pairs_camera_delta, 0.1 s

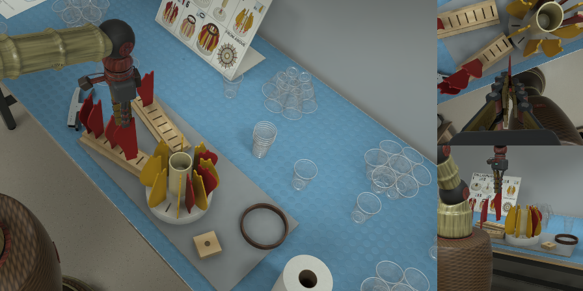R -247 -67 1184, -10 58 81, 41 77 -49, 3. Base. Camera 2096, 9 -58 -81

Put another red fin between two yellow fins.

position x=-10 y=+44 z=-26 rotation rx=-1.1 ry=+0.9 rz=+2.1 grip=-3 | base forward=+0 left=+0 turn_left=+0.0
